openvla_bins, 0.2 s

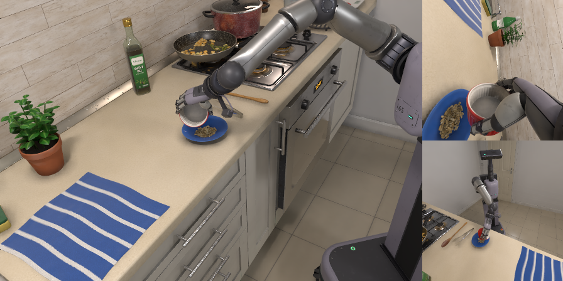R -45 -86 1097, 1 43 90, -100 -7 4, 81, tips 12 -4 104, 18 94 101, 4 90 106, -10 86 104. Camera 695, -8 -80 -60

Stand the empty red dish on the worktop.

123 135 120 104 131 143 216 129 129 128 129 129 128 128 127 128 128 128 128
